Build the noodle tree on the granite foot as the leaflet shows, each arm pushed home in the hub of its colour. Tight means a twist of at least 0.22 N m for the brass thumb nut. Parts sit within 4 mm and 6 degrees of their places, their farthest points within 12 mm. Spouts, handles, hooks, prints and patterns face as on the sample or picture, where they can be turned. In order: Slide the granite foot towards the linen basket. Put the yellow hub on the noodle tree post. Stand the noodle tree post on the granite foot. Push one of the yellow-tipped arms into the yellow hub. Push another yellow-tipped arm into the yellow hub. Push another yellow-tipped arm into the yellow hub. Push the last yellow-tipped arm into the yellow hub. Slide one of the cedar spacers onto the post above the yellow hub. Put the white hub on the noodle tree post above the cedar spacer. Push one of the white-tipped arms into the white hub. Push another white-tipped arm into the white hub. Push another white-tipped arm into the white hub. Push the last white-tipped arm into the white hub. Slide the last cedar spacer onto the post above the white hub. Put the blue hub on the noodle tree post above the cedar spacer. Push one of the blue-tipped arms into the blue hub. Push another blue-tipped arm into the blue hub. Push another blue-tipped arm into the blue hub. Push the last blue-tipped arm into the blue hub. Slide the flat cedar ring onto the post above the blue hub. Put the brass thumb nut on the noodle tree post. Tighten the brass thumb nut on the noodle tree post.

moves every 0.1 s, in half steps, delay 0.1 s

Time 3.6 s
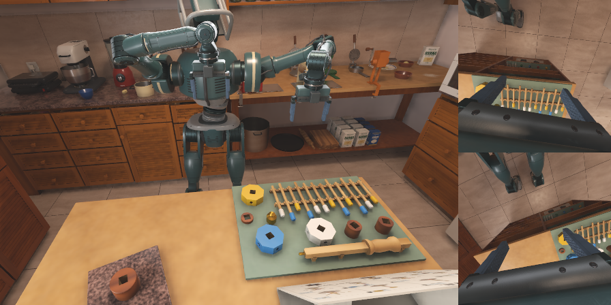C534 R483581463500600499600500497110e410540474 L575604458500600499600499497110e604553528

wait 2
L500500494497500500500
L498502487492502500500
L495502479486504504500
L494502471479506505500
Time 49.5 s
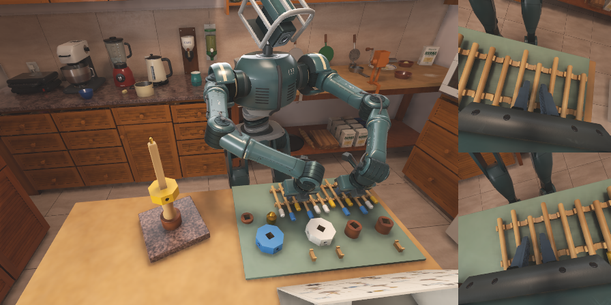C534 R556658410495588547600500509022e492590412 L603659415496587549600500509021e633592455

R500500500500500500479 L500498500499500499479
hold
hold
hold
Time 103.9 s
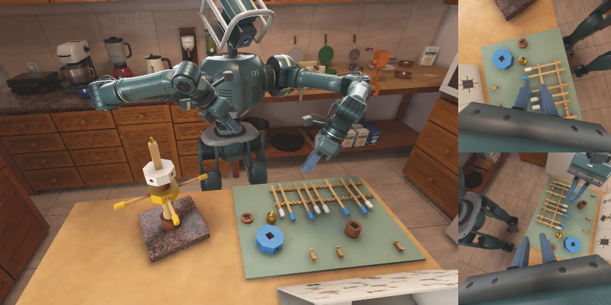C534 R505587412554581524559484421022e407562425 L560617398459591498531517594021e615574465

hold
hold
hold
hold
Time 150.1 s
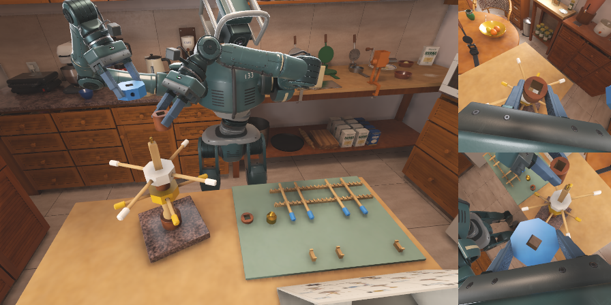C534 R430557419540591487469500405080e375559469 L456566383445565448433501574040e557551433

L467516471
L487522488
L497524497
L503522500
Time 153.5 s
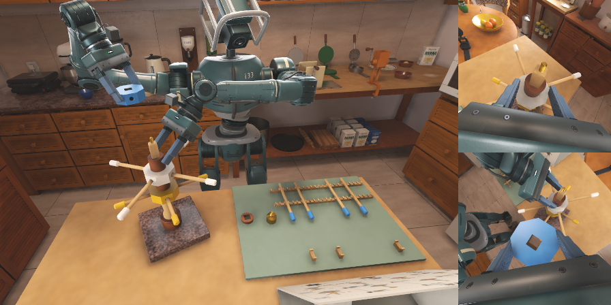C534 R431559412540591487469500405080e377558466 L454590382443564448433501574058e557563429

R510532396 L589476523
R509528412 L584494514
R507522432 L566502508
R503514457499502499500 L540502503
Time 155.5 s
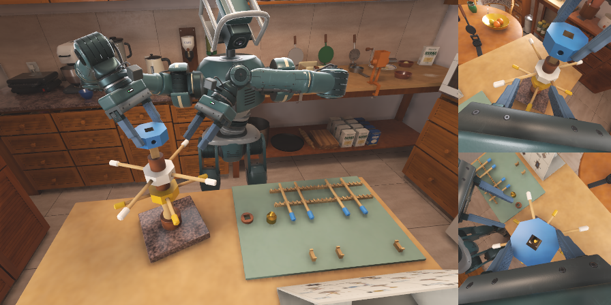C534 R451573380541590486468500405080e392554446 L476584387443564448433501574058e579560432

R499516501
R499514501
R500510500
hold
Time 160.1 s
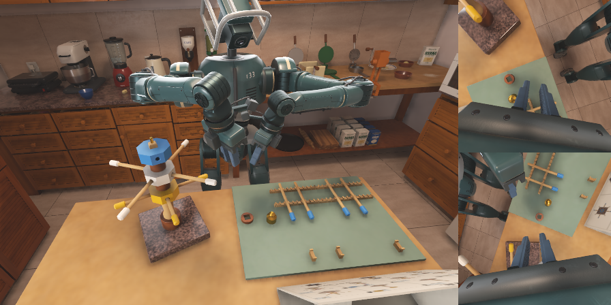C534 R502594381518597519563503423021e441556422 L522619413469595502546513588021e607572443

B495530501
B495533501
B495535501
R500500500 B495536501
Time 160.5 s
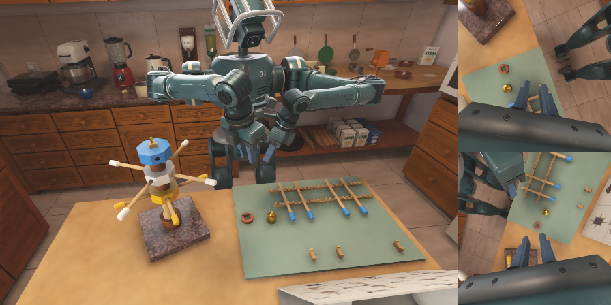C534 R515594384518597519564503423021e453556425 L534619416469595502545513588021e619572446

B495535501
B495532501
B496528500
B496524500
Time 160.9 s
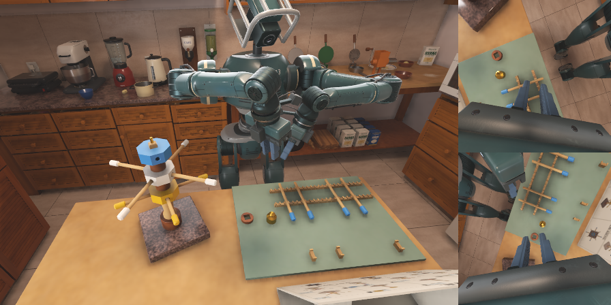C534 R530594387517597519564503423021e467556428 L549619420469595501545513588021e634572450

B497518500
B498511501
hold
hold
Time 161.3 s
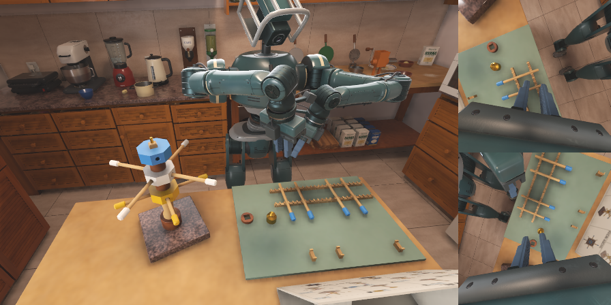C534 R538593389517597519564503423021e475556430 L557619422469595501545514588021e642572452

hold
hold
hold
hold
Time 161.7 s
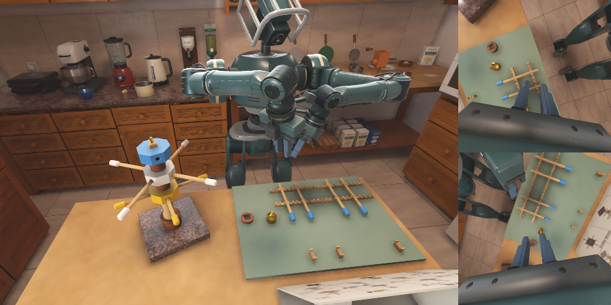C534 R537594389517597519564503423021e475556430 L557619422469595501545513588021e642572452

hold
R502516507500492500500 L511508499501508499500
R508532515503482500500 L525518496504520496500
R511554523506470500500 L541530493505532494500
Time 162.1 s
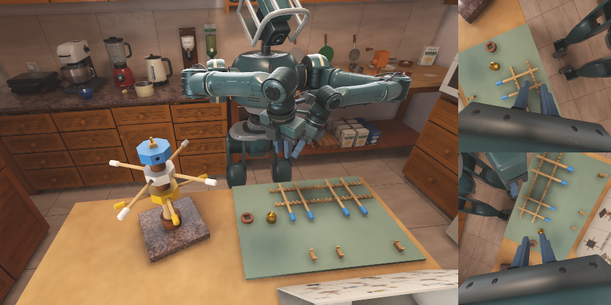C534 R538596390517597519567503426021e475557430 L558620422470595503549512587021e642572452

R515570532508462500500 L553538491508540494500
R518584537508456500500 L562544491511546494500
R519588539508454497500 L565546491511550494500
R519592541510452495500 L566546492512552495500
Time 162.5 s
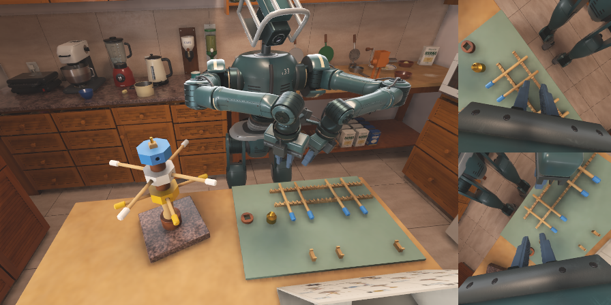C534 R541611397510595529585507448021e477564428 L570628420477596518572504569021e644577453

R517590542512452495500 L565544491514552499500
R518590540514452494500 L565546491516550501500
R518588540515454492500 L565546491516548503500
R516582539514458491500 L562542491517546505500
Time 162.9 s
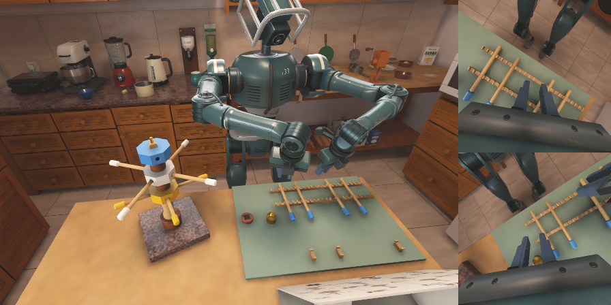C534 R545630405502592540598506481021e481576426 L583638418487593535592498538021e643582452

R515574535514462491500 L556536491517542505500
R511552523509472492500 L541526493512532505500
R508536515507480495500 L528518496507522504500
R502518507 L515510498
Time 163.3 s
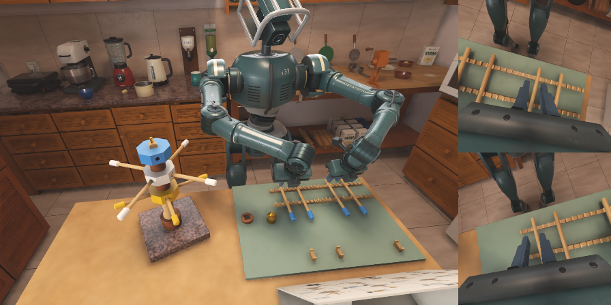C534 R548644411496588547600501506021e487586427 L594645417495588547599500512021e641587451

R500506503 L506504500500504500500
hold
L497500500500500500500
R500500500
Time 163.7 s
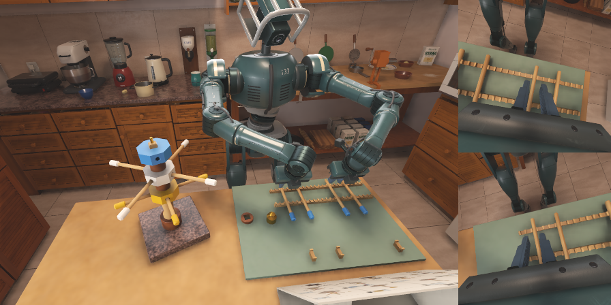C534 R548645412495588548600501508021e489587427 L595646417496588548600500509021e641587451

R500504500 L500502500
R500520500 L500518500
R500538500e504512501 L500538500e494510500
R500544500 L500546500
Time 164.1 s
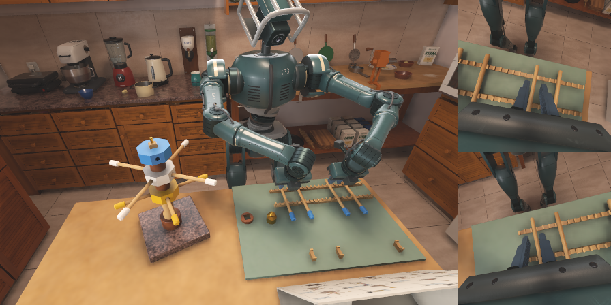C534 R548649412495588548600501508021e489589427 L595650417496587548600500509021e640589451

R500542500 L500542500
R501536501 L500536500
R501530501 L501532501
R500518500 L500518500
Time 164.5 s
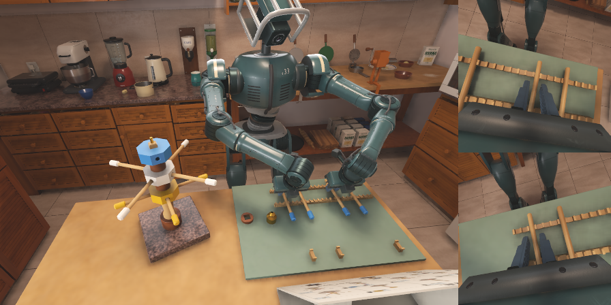C534 R548656412496588548600501508021e490592428 L595657417496587548600500509021e639591450

hold
hold
R500500500499500499479 L500500500500500500479
hold
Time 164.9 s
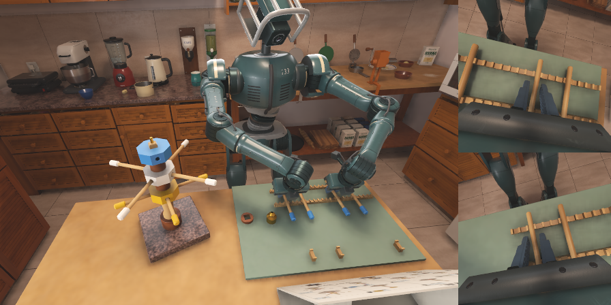C534 R548658412495588548600501508021e491593428 L595658417496587548600500509021e639592450

hold
hold
hold
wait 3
R500474500 L500482500
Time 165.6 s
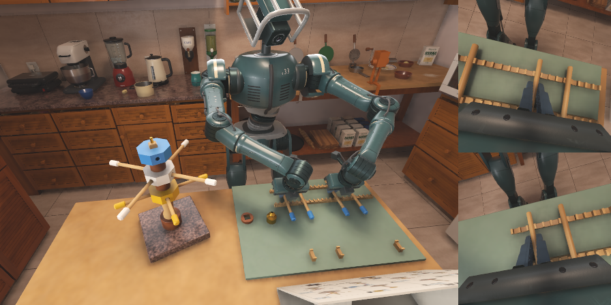C534 R548658412496588547600500508009e490593428 L595658417496587548600500509009e638592450

R500446500 L500462500
R501418496499506501500 L501438499
R502402494496512504500 L505424497497498500500
R505394483491528508500 L511416488493492502500
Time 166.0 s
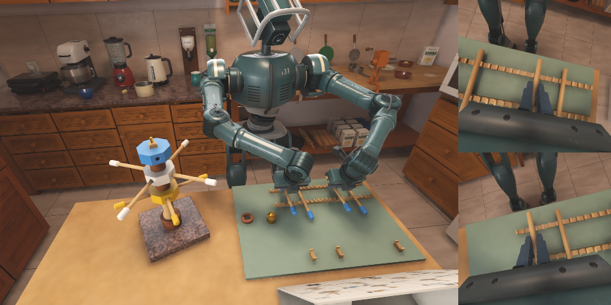C534 R548648412496588547600500507009e488588427 L595651417496587548600500509009e640589451

R507398474485544508500 L520418480488486505500
R510402468484554509500 L529420470484478509500
R510406468484556509500 L535426464479474511500
R511408467483558507500e486436506 L537428461478472513500e536466532
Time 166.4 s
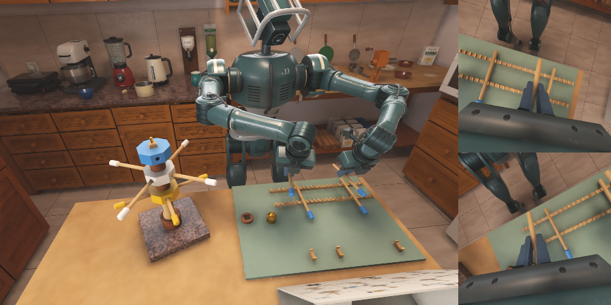C534 R549626407503592538597505478009e484575426 L599634413488591540598505519009e646582454

R509408465485560505500e485436511 L537428461480470514500
R509408465487562502500e489440512 L537428461481468515500
R512408465489562501500 L539428460480470517500
R511406464491562498500 L539426460481470518500
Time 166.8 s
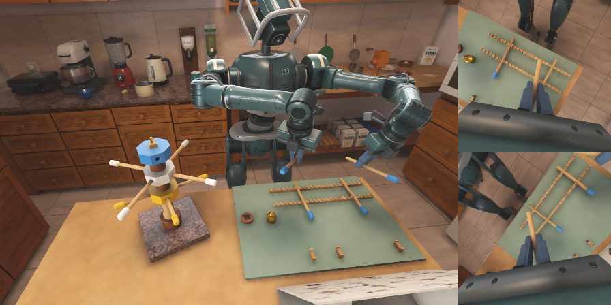C534 R552607400514596524579504439009e482562428 L607619405472594521591518538009e653576461

R511406467491560495500 L539426460483470519500
R509408465493560493500 L537426461484470521500
R509408465494560492500 L539426462486472522500
R510410468497560489500 L538432464487474521500
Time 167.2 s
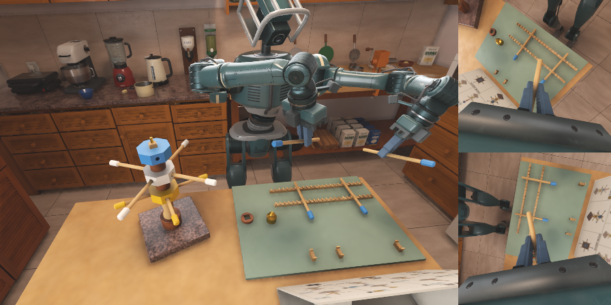C534 R554587393524597509544497410009e482552431 L615603396457590501577536553009e657572466

R510418471498554487500 L531442468490478518500
R506434476498542490500 L521456476492484515500
R503456484500528494500 L513470485494490510500
R502478491500514497500 L508484491498494506500
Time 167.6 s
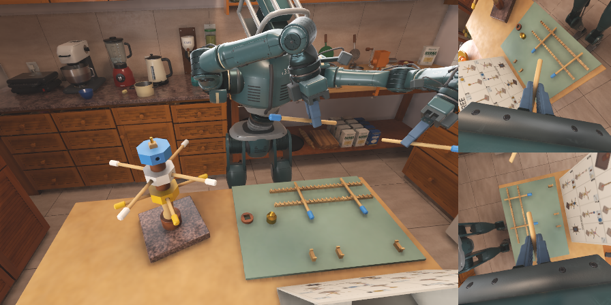C534 R555569387533594496507493400009e484544435 L622590390446583487562550561009e658570468

hold
R500500500 L499500499500500500500
hold
R500500500
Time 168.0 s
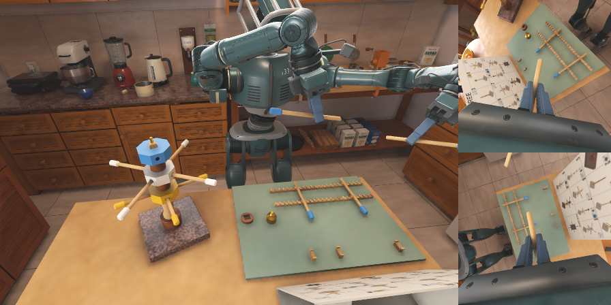C534 R556567386534594494501493400009e485543435 L623588389444581484559552562009e658570468

B501497494
B501493482
B502488469
B503483456
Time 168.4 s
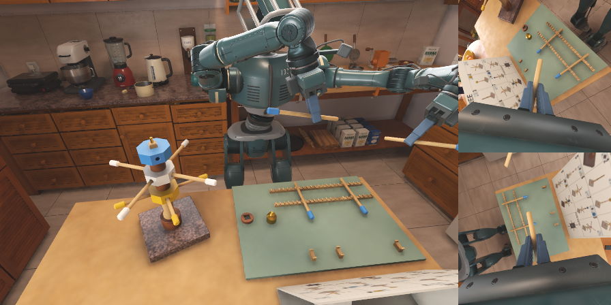C534 R553567385534594493499493400009e482543436 L620588387444581485560553560009e656570465

L497500500 B503478445
B503474437
B504472430
B504470425
